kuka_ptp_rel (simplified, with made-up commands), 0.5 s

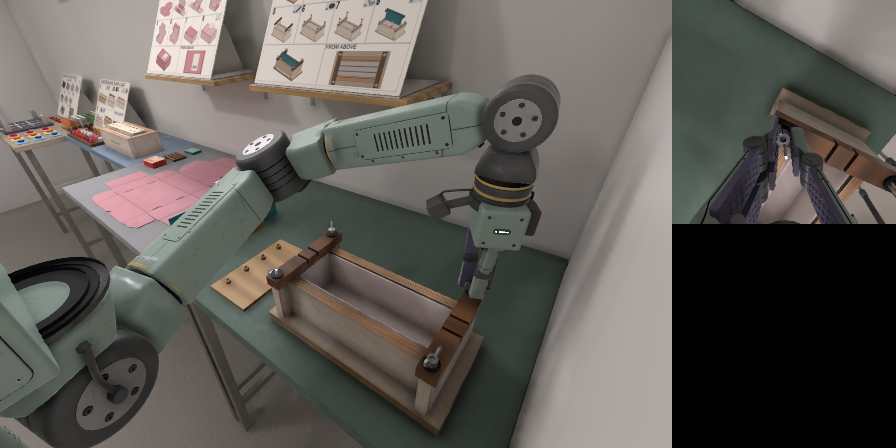R joints -14 105 73 93 74 106 160, 642 -282 139, 0 1 -100, -90 -44 0, 11. Torso joints 618. Base. Camera 252 -349 478, 64 55 -54, 62 -78 -5

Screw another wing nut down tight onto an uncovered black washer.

PTP_REL {A1 0.03, A2 -0.01, A3 0.01, A4 -0.05, A5 -0.03, A6 0.03, A7 0.20}
GRIP(20.9)
